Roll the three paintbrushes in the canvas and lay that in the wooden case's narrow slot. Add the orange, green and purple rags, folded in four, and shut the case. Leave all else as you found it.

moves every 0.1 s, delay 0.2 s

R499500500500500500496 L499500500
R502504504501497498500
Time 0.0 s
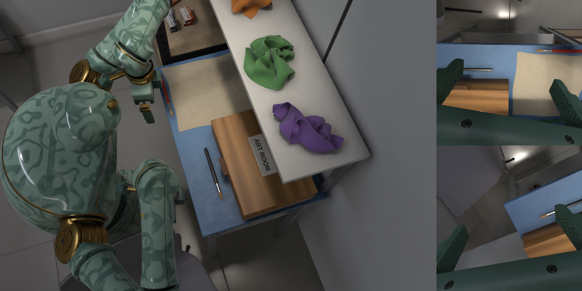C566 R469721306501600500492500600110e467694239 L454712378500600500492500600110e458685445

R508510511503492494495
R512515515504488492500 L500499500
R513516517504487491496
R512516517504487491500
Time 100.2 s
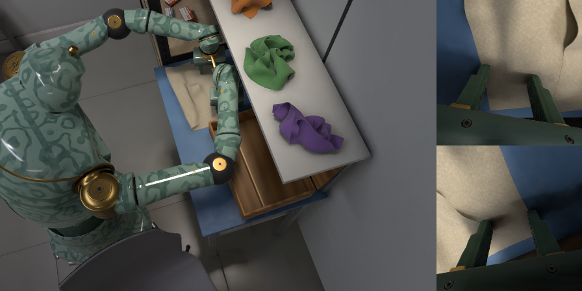C566 R508783410500600502600500505046e500734337 L493784452498600506400498495049e423716450

R500502499500500500490 L499501500500500500460
R500502499500500501490 L500501500500500501492
R500502500500501500490 L500501500500500501495
R500502500500500500490
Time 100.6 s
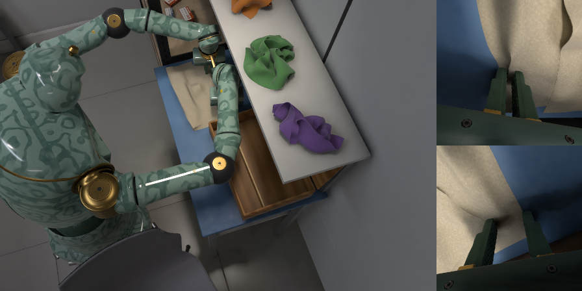C566 R508783410500600502600500505027e500733337 L492784452498600506400499495007e422716450

R500502500500500500491
R500502499500500500492
R501503499500500500495
hold
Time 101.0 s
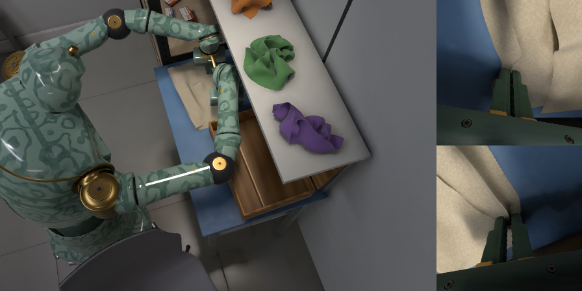C566 R508783410499600502600500505007e500733337 L493784452498600506400498495002e423716449

hold
hold
hold
hold
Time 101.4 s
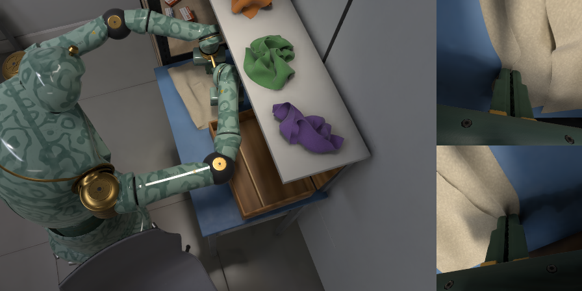C566 R508783410499600502600501505002e500734337 L493784452498600506400498495002e423716449

R499498499 L498496499503500499500
R497494498 L497492498505500497500
R496489498501500500500 L496488498505500496500
R494487498502500500500 L494486497504500496500
R492485497502500498500 L492484497505500495500
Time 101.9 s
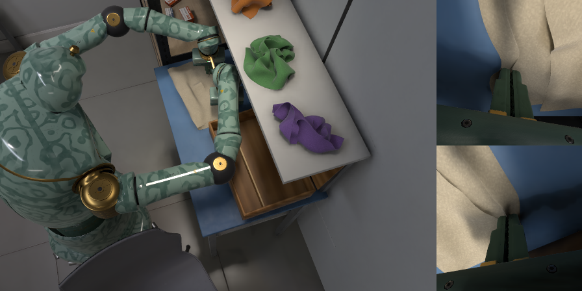C566 R507782409499600502600501505002e500733337 L492782451500600510400500495002e421713451

R490483497502500495500 L488481496505500493500
R488481496502500493500 L486478495505500492500
R487481496502500493500 L485478494504500492500
R486484495502500493500 L483482494504500492500
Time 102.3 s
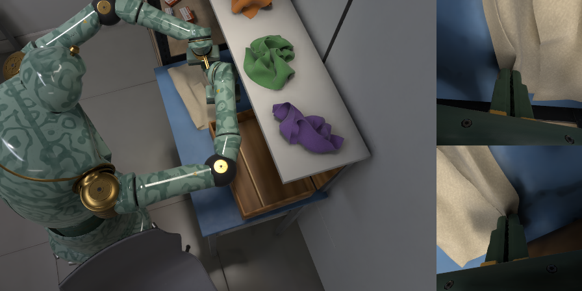C566 R504776408503600505600497505002e501730334 L489776450507598517400508495002e416705456

R484486495502500493500 L481485494503499491500
R483487495502500492500 L479486494503499491500
R482487495503500492500 L479486493503500491500
R482491494502500493500 L478489492501501492500e477483509
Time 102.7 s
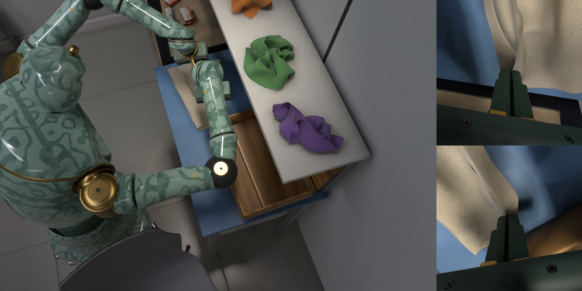C566 R499770407513599508599486505002e502726332 L482768448520595523402521496002e407695461

R481495493502500493500 L477493492500501493500e478488510
R481497494502500493500 L476496492500501493500e478491511
R481498494502500493500 L477497492500501493500e479495512
R481501494502500494500 L478501493499501494500e482495509
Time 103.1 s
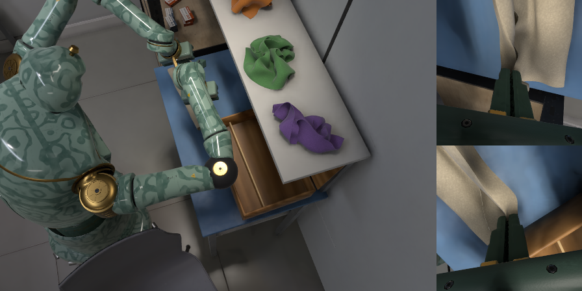C566 R491766404524596511597475504002e502723331 L473764445532592525406533497002e397688466

R481505494502500494500 L478507493499501496500e485498509
R482508494502500495500e498495505 L478510493499501496500
R483509494501500495500e498491506 L479511493499501496500
R485509495501500496500e498491506 L483512494499501497500
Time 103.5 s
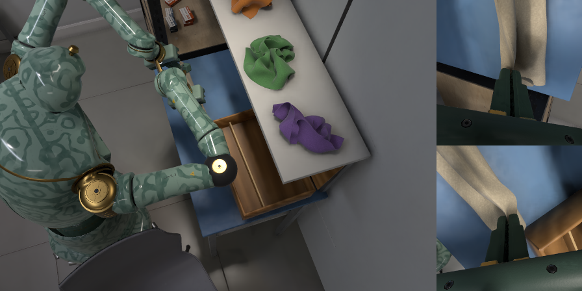C566 R483767402533593514594466503002e501723332 L464765443540589523409542498002e390687470

R487511496501500497500e498496507 L486515495
R489513496501500498500e498498506 L488516496499500499500
R490512497501500498500e498496506 L489515496
R493507498 L492509497500501499500
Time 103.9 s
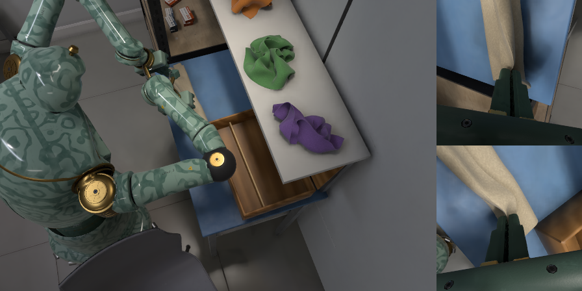C566 R477771400539591516592460502002e500720335 L457770440544587522411546499002e387688473

R497502499 L497503499
L500500500500500500500
hold
hold
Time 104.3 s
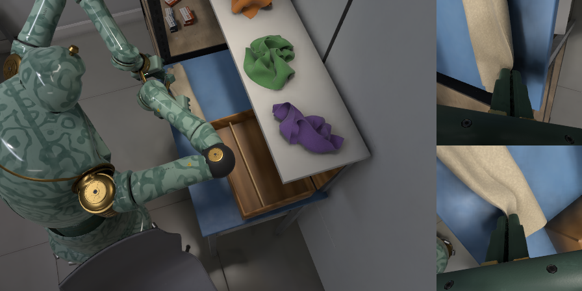C566 R475775399541590517591458502002e500719337 L454774439546586521412547499002e387690474

R500504499 L500504500
R500508499 L501508500
R500510500 L501511500
R499509500500500499510 L501510500500500500510
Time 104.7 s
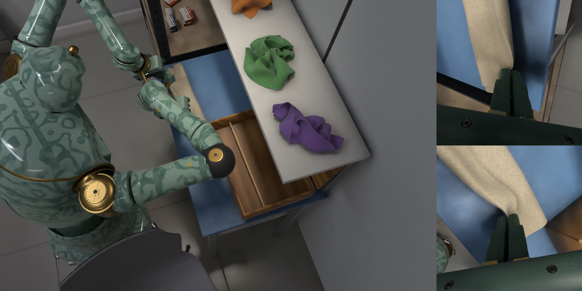C566 R475775399541590516591459502002e500719337 L454775439545587521412547499002e388691474

R497506499500500499509 L498506499500500500509
R495502498500500500509e499497503 L495502498500500499516
R494500498e499495502 L494500498
R493500498500500500503 L493500498500500500504
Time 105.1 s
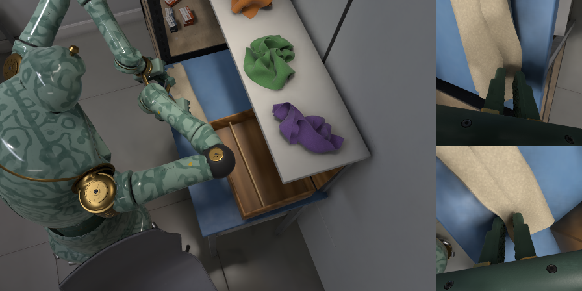C566 R474779399541590516591458502011e500721337 L454779440545587521411546499011e390693475

R491499497499500502500 L491500497
R489499496499500504503 L489499496500500500503
R488498496499500504500 L488497496
R488496496498499505512 L488495496500501501517
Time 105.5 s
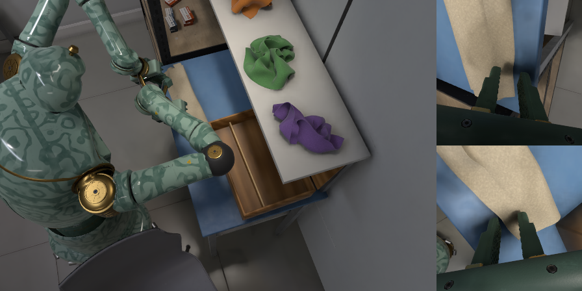C566 R471779398540590516591459502023e499720339 L451779439545586521412547499023e389693475

R492488499497496506500 L491487498500507504500
R499479502495493507512 L495478500501513506517
R502474504494491508500 L497472501501517508500e475490505
R502475504494490508506 L497472501501518508504e478494504
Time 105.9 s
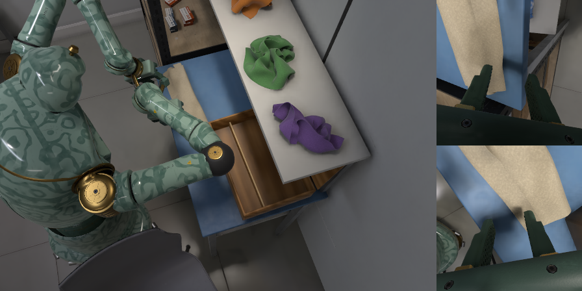C566 R467777397533593514594466505038e499720338 L447777438544587520411545502043e385691476

R503484505496492506500 L497480500502517506500e484496503
R503492506498493504506 L498488499503516504505e490497502
R504496506498494504500 L498492499503515503500e493503504
R504497506498495504506 L498492500503515503504e493506506
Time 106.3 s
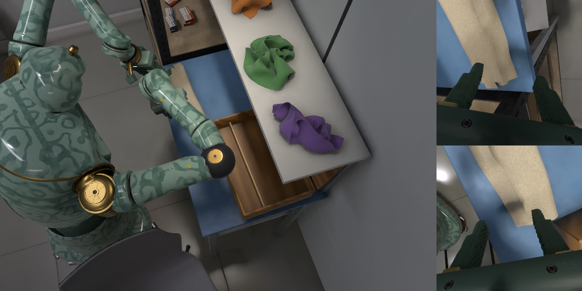C566 R468768399521597510595477520056e500716336 L446766438539591511410536525064e376687477

R504498506498495503500 L498493499504516503500e494504505
R503498507498495503506 L498493499504516503505e495500502
R503497507498495504500 L498492499503516503500e495498500
R504497507498494504506 L498492499503515503504
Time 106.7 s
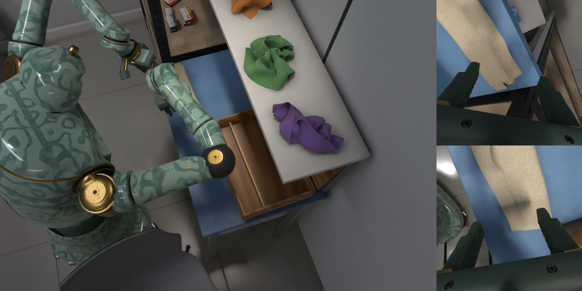C566 R470767402515598509594483528068e500716336 L445763438537593507417530546073e373689479

R504497506498494503500 L498492499503515502500
R504497505498495503500 L497492499503516502504
R502498503 L497492499503515503500
L497493499504515503505
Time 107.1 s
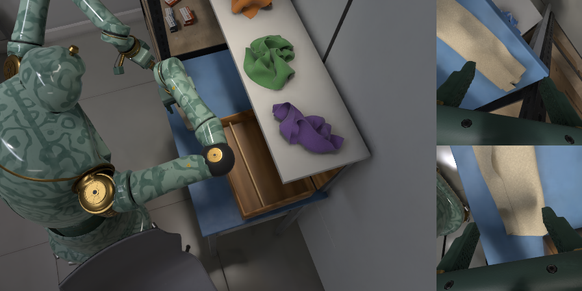C566 R472766405509599507593489536080e499716337 L444760437535594503428524565082e371688479

L498492499504515503500
L498492499503516503504
R499499500 L498492499503516503500
L498492499503515502505
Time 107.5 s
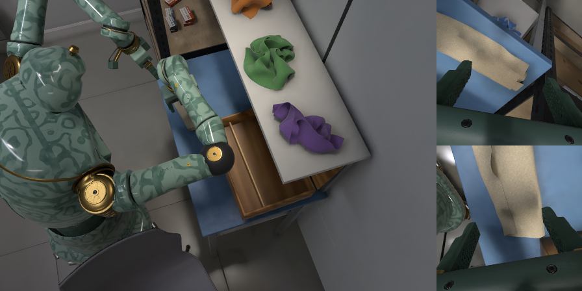C566 R473766406507600506592491538080e499715337 L443757437531595501444518581091e370687479

L497492500503515503500
L497493500503514503500
L498496499502509502500
L499498499
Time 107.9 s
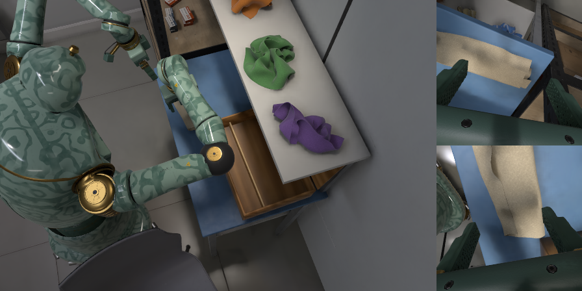C566 R472765406507600506592491538080e499715337 L442754437527596498463513592100e369686479

hold
hold
R499504511499499501497
R499508523498499503493
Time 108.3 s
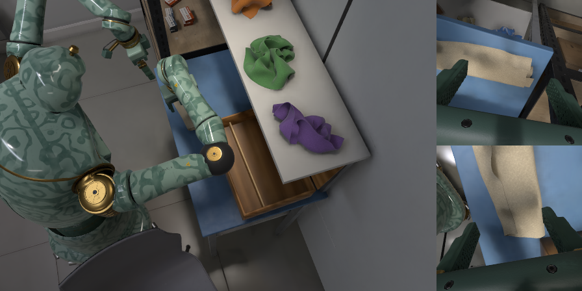C566 R472765406507600506592491538080e499715337 L442753437526597497471510595100e369686478

R498510529497499503500
R498509529498499503497
R498509528498499503500
R499509526498499503500
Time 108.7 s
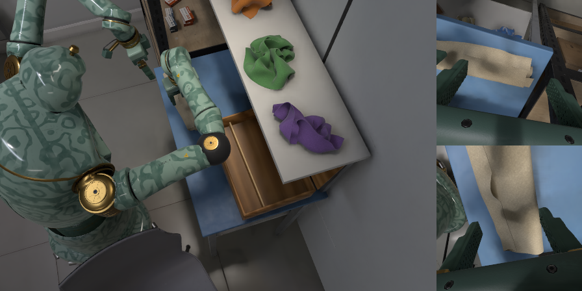C566 R472769415504600502592496540070e497717345 L442753437526597497470510595100e369686478

R499506517
hold
R500499500
hold
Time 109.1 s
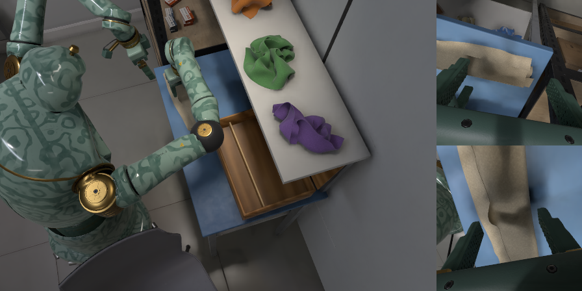C566 R472772424500600500591500541070e493719355 L442753437526597497470510595100e369686478

hold
hold
R504511504500500500494
R507521507
R505522505 L500500500
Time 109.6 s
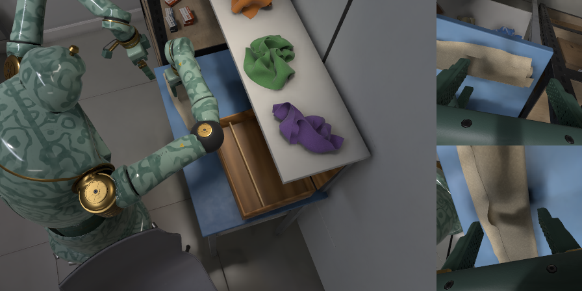C566 R472772424500600500591500541070e493719354 L442753437526597497470510595100e369686478

R501514501
R499511499
R499510500500500500493
R498506499
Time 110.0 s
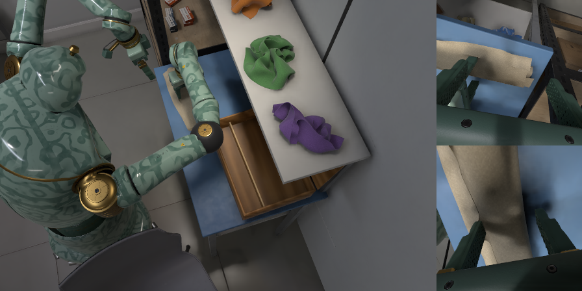C566 R474780426500600500591500541064e492723356 L442753437526597497470510595100e369686478

R497502498500500500492
R496500498
R495499498500500500490
R495499498500500500490
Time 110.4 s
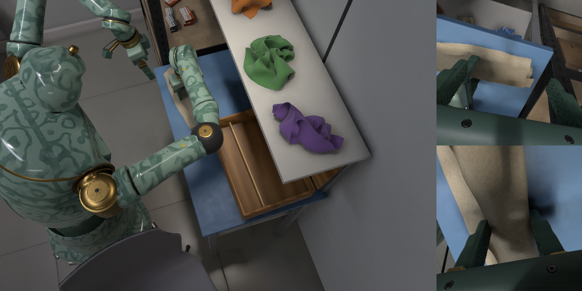C566 R473782426500600500591500541049e492725356 L442753437526597497470510595100e369686478

R496499498500500500503
R497499498
hold
hold
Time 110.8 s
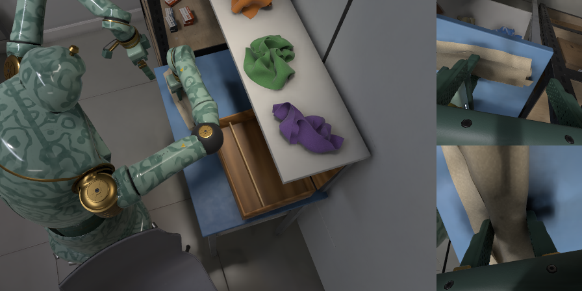C566 R472782425500600500591500541042e492725356 L442753437526597497470510595100e369686478

hold
hold
hold
hold
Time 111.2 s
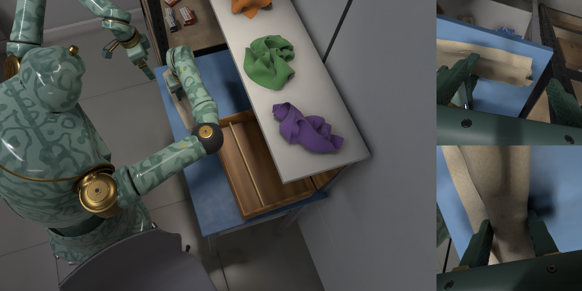C566 R471782425500600500591500541042e492725356 L442753437526597497470510595100e369686478

R499499499500500500495
R497499499
R496499498500500500495
R495500498
R497500498500500500495
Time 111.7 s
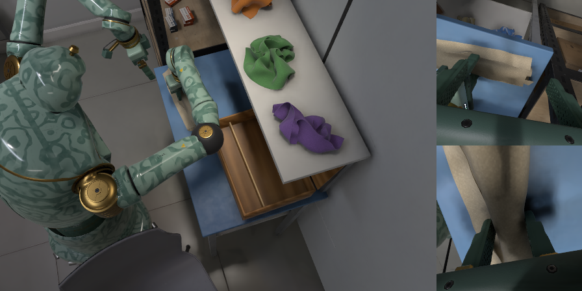C566 R471782425500600500591500541037e492725356 L442753437526597497470510595100e369686478

hold
R500500499500500500495
hold
hold
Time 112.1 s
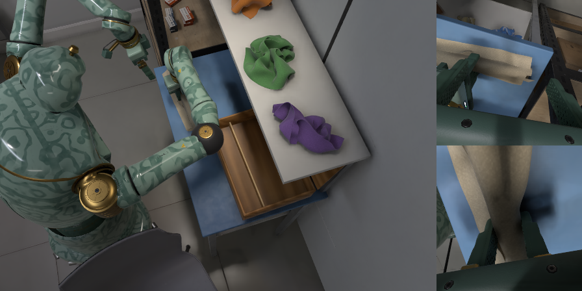C566 R470782424500600500591500541029e493725356 L442753437526597497470510595100e369686478

hold
R500500500500500500495
hold
hold
